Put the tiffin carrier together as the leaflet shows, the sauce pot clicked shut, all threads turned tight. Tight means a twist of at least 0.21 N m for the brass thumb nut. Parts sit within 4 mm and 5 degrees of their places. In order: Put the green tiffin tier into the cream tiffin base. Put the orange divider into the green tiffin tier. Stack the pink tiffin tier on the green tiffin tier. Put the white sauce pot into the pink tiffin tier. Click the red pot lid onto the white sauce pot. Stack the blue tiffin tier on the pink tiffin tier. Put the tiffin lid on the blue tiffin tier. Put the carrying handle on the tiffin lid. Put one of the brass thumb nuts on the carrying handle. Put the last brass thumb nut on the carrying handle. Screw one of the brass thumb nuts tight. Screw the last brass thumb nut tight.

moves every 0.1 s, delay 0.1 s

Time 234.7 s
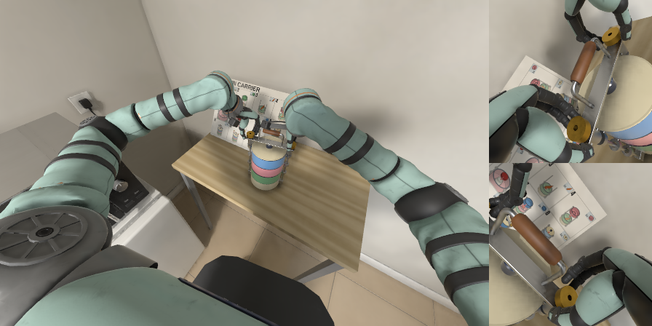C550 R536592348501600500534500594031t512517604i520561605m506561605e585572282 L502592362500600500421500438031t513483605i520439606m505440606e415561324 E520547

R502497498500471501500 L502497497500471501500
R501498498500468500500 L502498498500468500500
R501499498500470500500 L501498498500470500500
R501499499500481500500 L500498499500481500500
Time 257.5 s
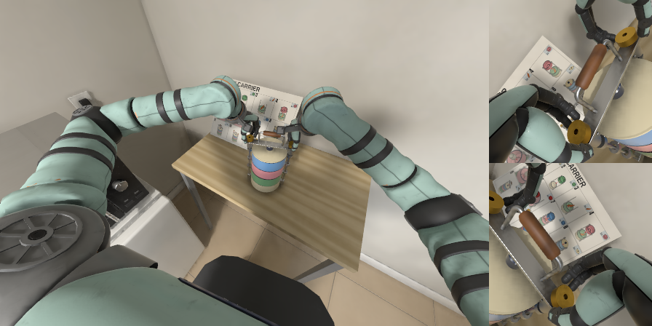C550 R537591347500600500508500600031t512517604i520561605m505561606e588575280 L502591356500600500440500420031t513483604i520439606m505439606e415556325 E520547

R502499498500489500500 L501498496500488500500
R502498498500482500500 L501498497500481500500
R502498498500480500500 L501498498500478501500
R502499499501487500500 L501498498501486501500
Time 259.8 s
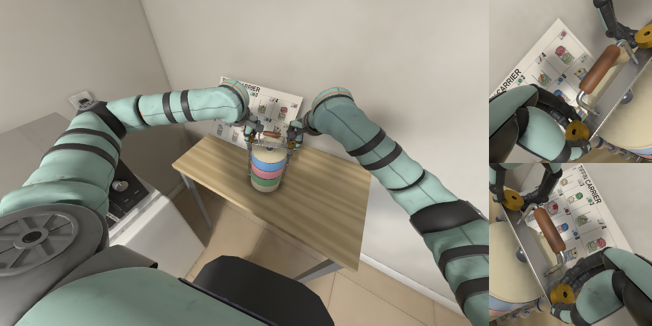C550 R537591348500600501491499600020t511523604i520555605m505555605e591576278 L502591356500600500456500410020t514477604i520445606m504444605e417555326 E520547

R501501499500512500500 L500501499500514501500t500477492
R501501499500511500500 L500501499500513500500
R501501499500507500500 L500501499500508500500
Lt496477491i498514495
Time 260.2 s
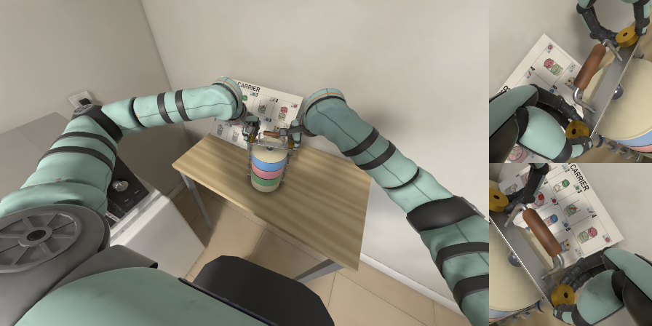C550 R537591348500600501507499600019t508523604i520555605m505555605e589575280 L502591356500600501440500420019t517476604i520445606m504445605e415556325 E520547

Rt508524491
Lt495477491
R501499499500500500500 L501499499500500500500
Rt509525491
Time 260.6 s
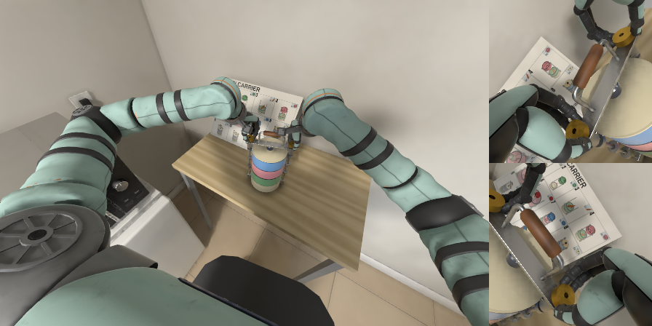C550 R537591348500600501507499600019t508523604i520555605m505556605e589575280 L502591356500600501439500421019t515477604i520445606m504445605e415556325 E520547

hold
hold
R501499499500500500500t510525491 L501498499500500500500
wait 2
Lt497476491m501511496
Rt509524491 Lt498478492i498513496
Rt504512497i499495499m500494498 Lt498489497i499506498m501505498
Rt499500500i500501500m500500501 L501499498t501500500i499500500m499500500
Rt500499500m500501500 Lt500501500i500499500m499499500
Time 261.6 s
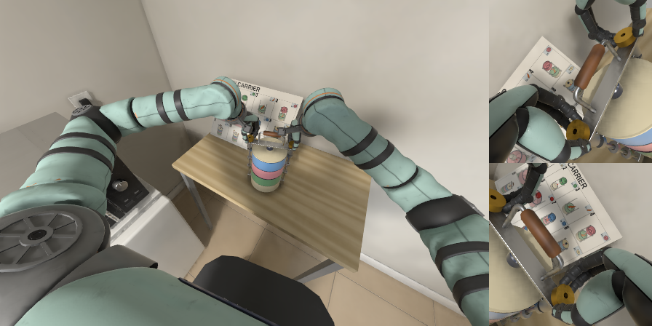C550 R537591348500600501507499600021t510522604i520555605m506556606e589575280 L502591356500600501440501420021t514478604i520444605m505445605e415556325 E520547

Rt500499500i500502500m500502500 Lt500501500i500499500m499498500
Rt501499500i500502500m500502499 Lt500502500i500498500m500498500
Rt501498500i500503500m500503500 Lt500503500i500497500m500497500
R500498498t500496500i500504500m500504500 Lt500504500i500496500m501495500
Ri500502500m500503500 Lt499503500m501497500
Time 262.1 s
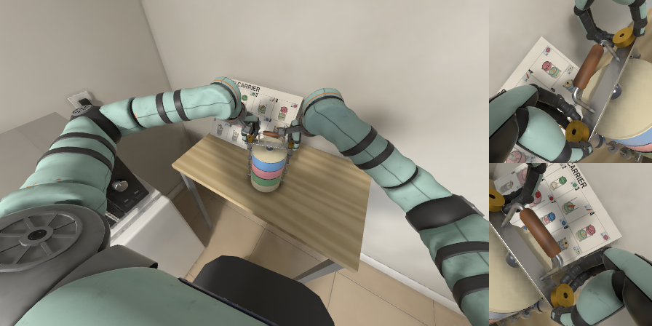C550 R537591347500600501507499600027t510519604i520558605m506559605e589575280 L502591356500600501439500420027t514481604i520441606m504442605e415556325 E520547

Rt501498500 Lt499501500
Rt502500500
Ri500501500 Lm501500500
Rt502501500
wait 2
Le501506500
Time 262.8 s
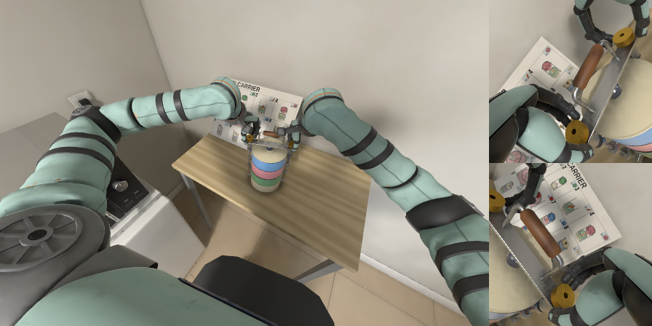C550 R537591347500600501507499600031t512517604i520561605m506561605e589575280 L502591356500600501439500420031t513483604i520439606m506439605e415556325 E520547

L501498499500501500500e507521500
Le511539498
Le516549495
Le521549493
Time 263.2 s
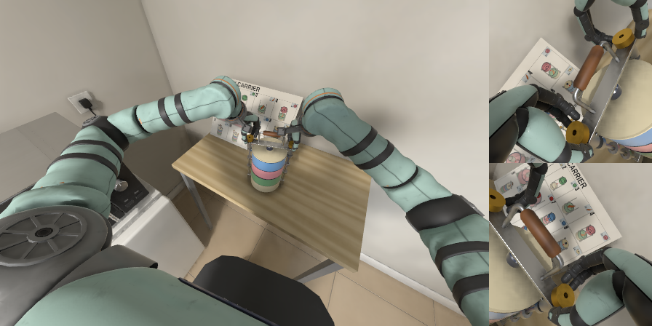C550 R537591347500600501507499600031t512517604i520561605m506561605e589575280 L502591356500600500439500421031t513483604i520439606m506439605e418570324 E520547

Le527548491
Le533547488
Le538544486
Le543540483
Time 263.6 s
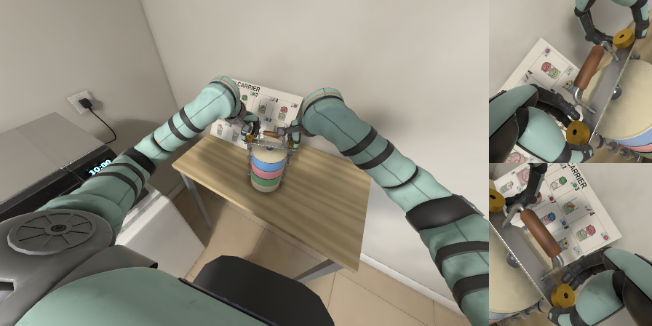C550 R537591347500600501507499600031t512517604i520561605m506561605e589575279 L502591356501600500439500421031t513483604i520439606m506439605e431591319 E520547

L501499498e548535481
Le542525483
L501499498
hold
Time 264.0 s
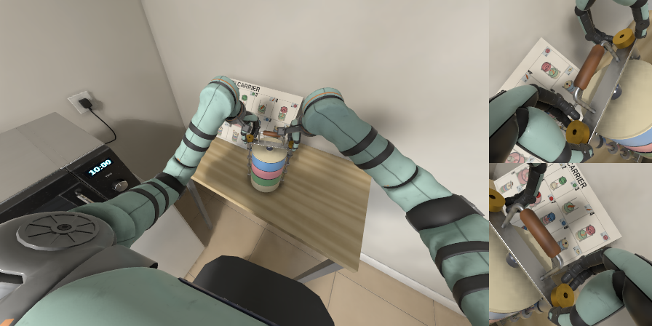C550 R537591347500600501507499600031t512517604i520561605m506561605e589575280 L502591356501600500439500421031t513483604i520439606m506439605e446602312 E520547

L500498498500500501500
hold
Rt500499500i500502500m500501500 L500498499t500501500i500499500m500498500
R501498499499501500500 L500495498
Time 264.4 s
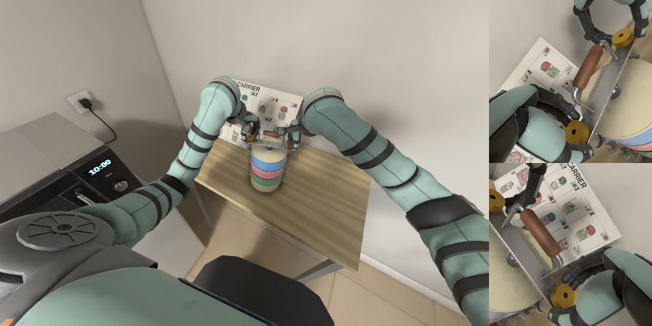C550 R537591347500600501507499600031t512517604i520561605m506561605e589575280 L502591356500600500439500421031t513483604i520439606m506439605e446601312 E520547

R502495499499502501500t500498500m500502500 L501489498
R502484499t500493500i500506500m500506500 L500477498501500500500t500506500i500494500m500494500e489478517
R502472498500501500500 L499464498502500499500t500506500e478462526
R509470496504502499500 L494456498503498497500e474456525
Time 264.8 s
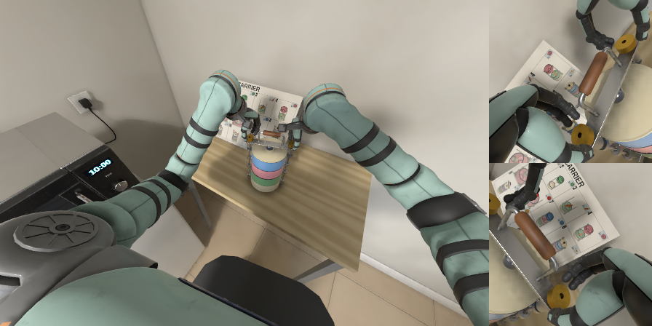C550 R538586347499600500509500600039t512514604i520565605m506565605e589571281 L502584356500600501439501421038t513486605i520435606m506435605e441592319 E520547

R520475493510502499500 L487453498505497496500e478463518
R529484490514502499500 L475464499509497494500e479489503
R535492488515503498500 L464481499512496491500e477516487
R532499490513503498500 L461494499512495491500e481531479
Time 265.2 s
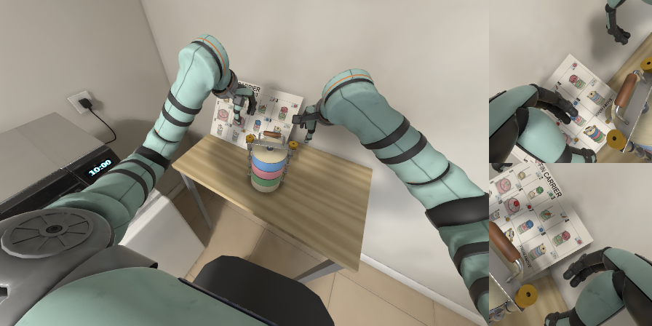C550 R548578345501599516512484598045t512510604i520568605m506568605e599573274 L494568356507599512443514419044t513489604i520432606m506432605e430586321 E520547

R524506492511502499500 L465502499511495493500
R514510495507501499500 L477509500507497495500
R505510498503500499500 L490512500503498498500
R502506500 L497508500501499500500
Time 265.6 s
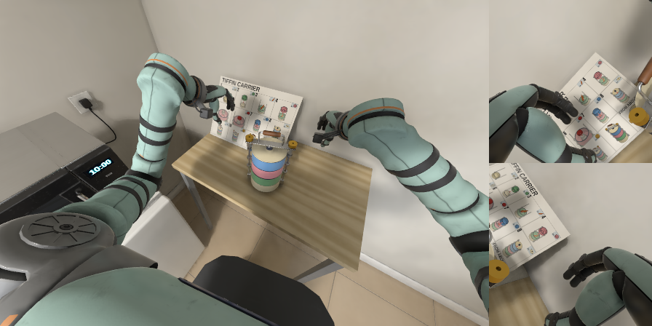C550 R557580343504595530514470594045t512510604i520568605m506568605e605579267 L482570357517595526449530419044t513489604i520432606m506432605e427598313 E520547

R501502499
hold
L500499498
hold
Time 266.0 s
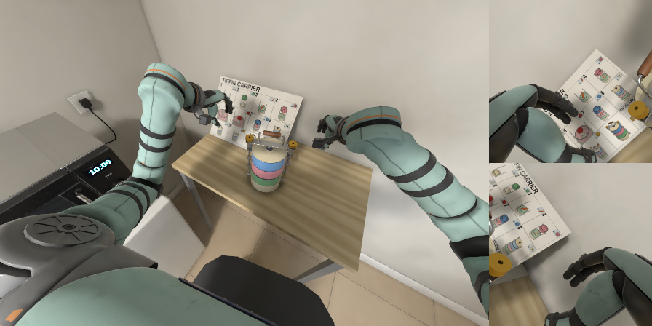C550 R557582343504595530514470594045t512510604i520568605m506568605e605579266 L482572357516595526450531419044t513489604i520432606m506432605e426599312 E520547

hold
R499498499
L499499499
hold
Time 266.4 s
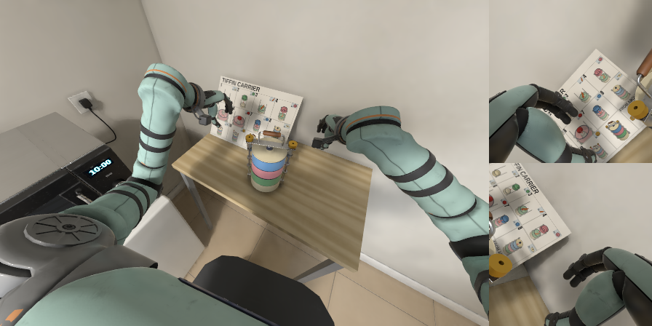C550 R556582343504595530514470594045t512510604i520568605m506568605e605579267 L481572357516595526450531419044t513489604i520432606m506432605e426599312 E520547

L500498498
R500498499
hold
hold
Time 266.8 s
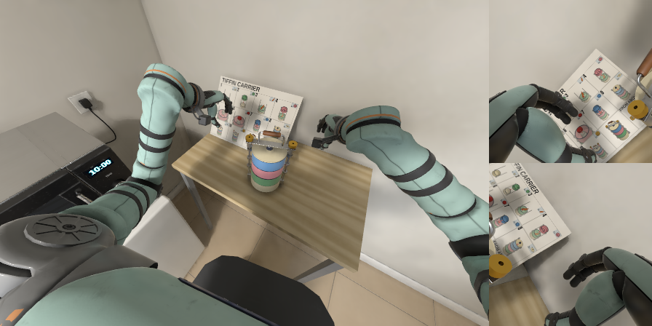C550 R556582344504595530514470594045t512510604i520568605m506568605e605579267 L481572357516595526450531419044t513489604i520432606m506432605e426599312 E520547

hold
hold
hold
hold
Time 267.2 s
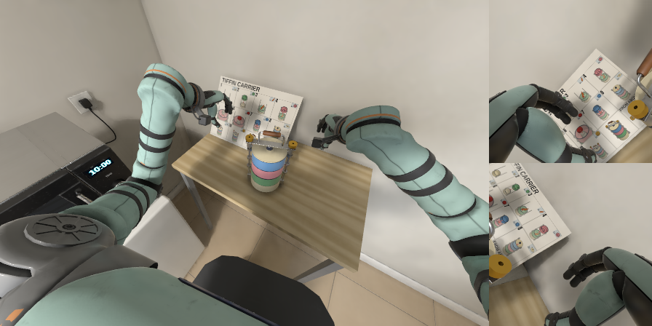C550 R556582344504595530514470594045t512510604i520568605m506568605e605579267 L481572357516595526450531419044t513489604i520432606m506432605e426599312 E520547

done
